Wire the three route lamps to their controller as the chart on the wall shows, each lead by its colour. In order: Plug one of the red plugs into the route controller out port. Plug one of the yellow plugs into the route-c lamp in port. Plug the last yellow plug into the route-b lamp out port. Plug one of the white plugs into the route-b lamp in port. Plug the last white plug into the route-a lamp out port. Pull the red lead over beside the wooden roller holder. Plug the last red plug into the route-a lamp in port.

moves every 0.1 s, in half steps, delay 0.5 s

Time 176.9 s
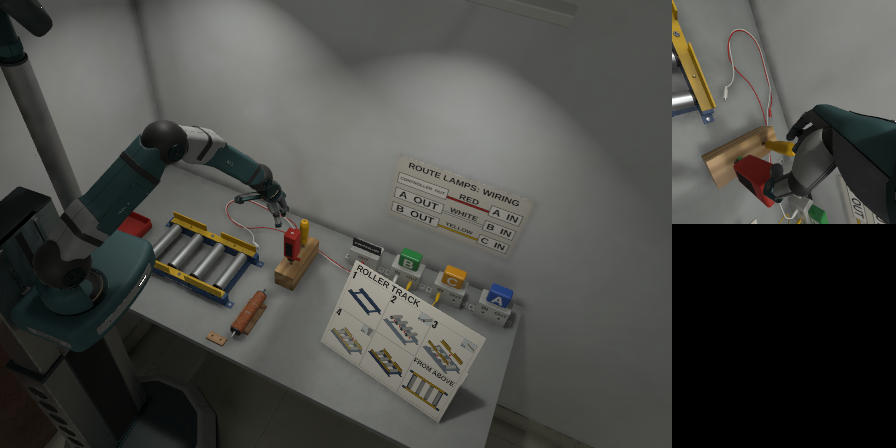C547 R476812530528591469516528595028t516517608i516577607m506544574e416693475

R469580542524528511500
R470586540523526509500
R476588532518518509500
R483584520512512504500
R490568510508506503500
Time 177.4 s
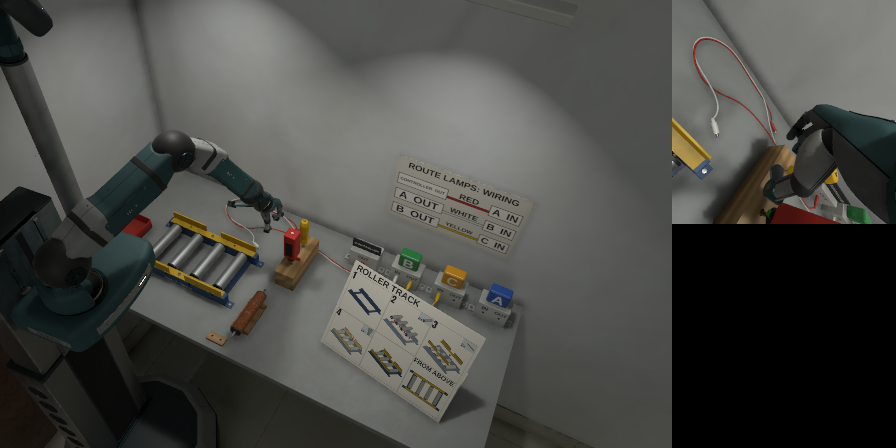C547 R468831542514597481539512591029t516517607i516578608m506544574e417706484

R496550505
R499524502
R500508500501500498500
hold
hold
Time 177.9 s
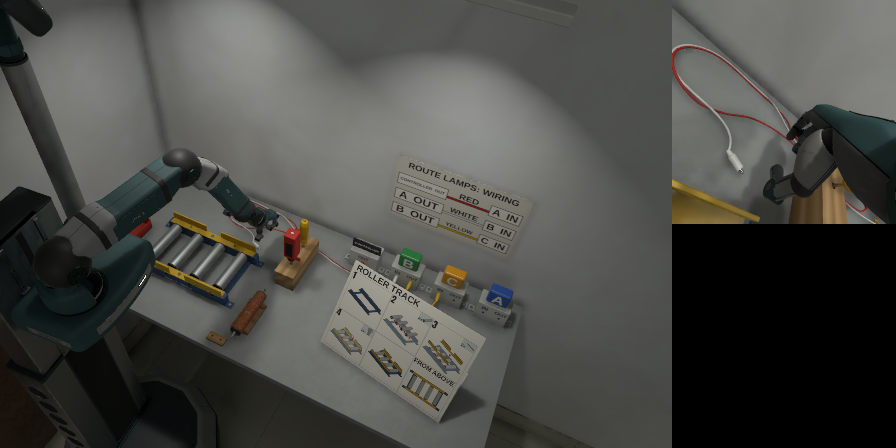C547 R462853552504600496556501583029t516517607i516578608m506544574e417726490

R493502502500498500500
R485506507
R477512511500496500500
R473516513500494500500
R471522513500494500500
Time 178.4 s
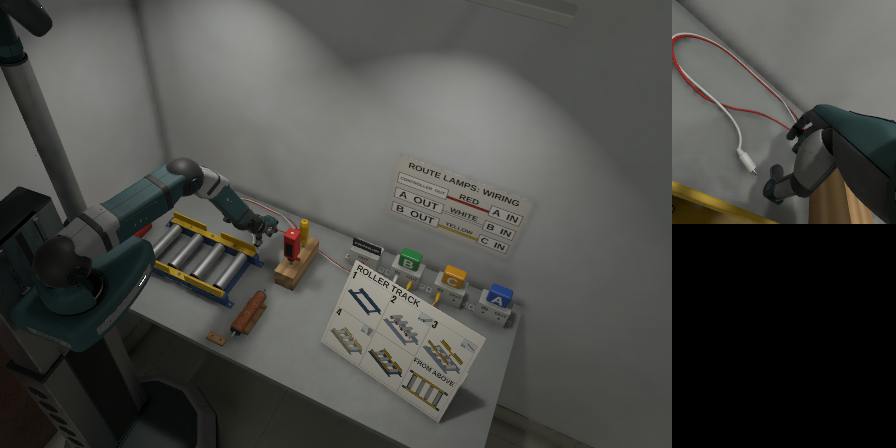C547 R461860552504600498557500582029t516517607i516578608m506544574e417732491

R474526511500496500500
R485528507
R496528505
R501522506
R502512507
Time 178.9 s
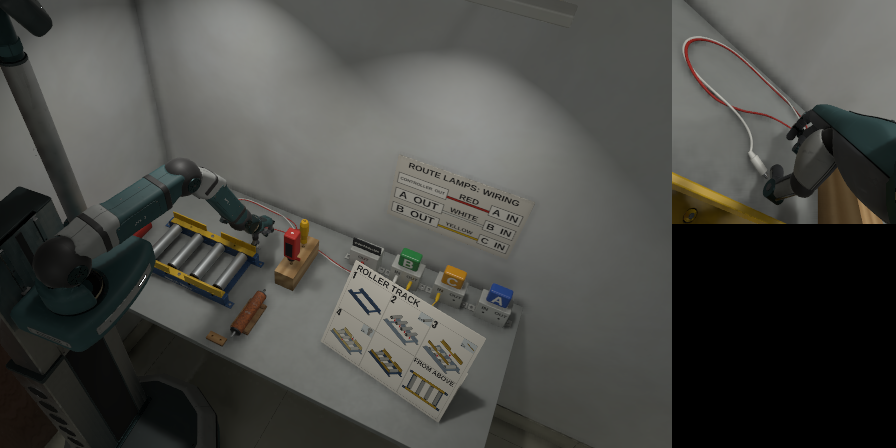C547 R457863554504600498555500584029t516517607i516578608m506544574e415734493

hold
hold
R500500500t501505500i501494500
Rt501512500i501488500
Rt501507500i501496500
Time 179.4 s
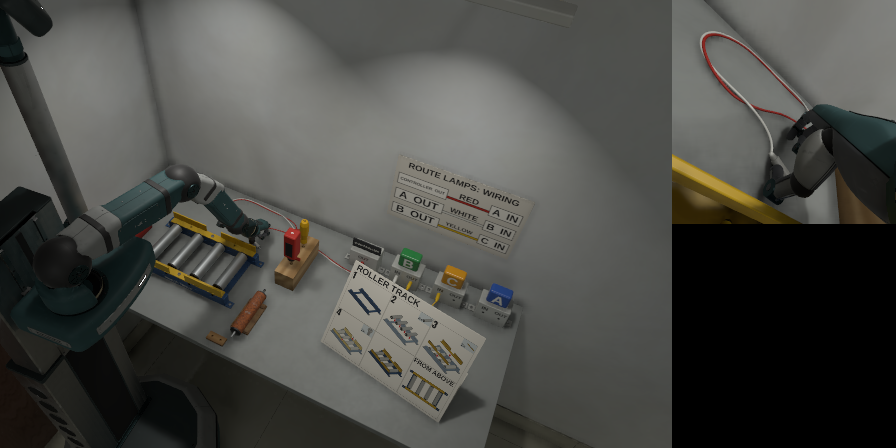C547 R454869556503600498553500585029t516517607i516578608m506544574e414741494

R500500500t500504498i500497498m500500499
Rt501508497i502492496m500500497
Rt501514495i502486494
Rt501515495i502486495m500500497
Rt500494502i499503503m500500502
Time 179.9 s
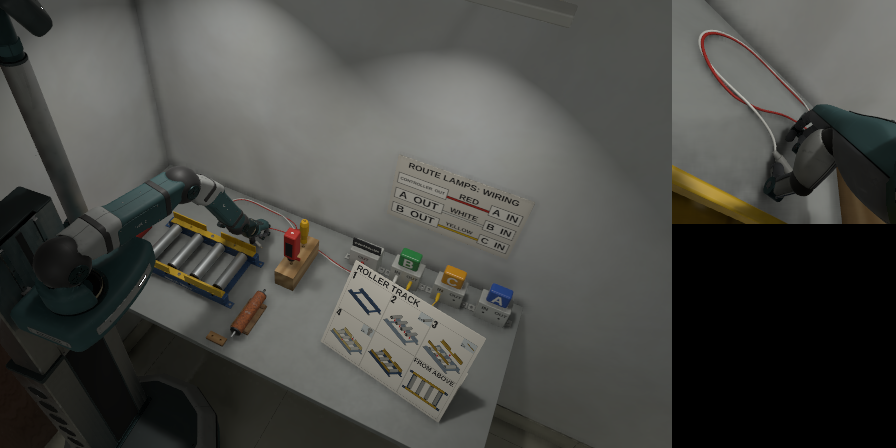C547 R454870557503600498553500585021t517522607i517571608m506544574e414742494

Rt500498501i500499502m500500501
Rt501500500m500500497
Rt500497502i499504502m500500502
Rt500496502m500500502
Rm500500503
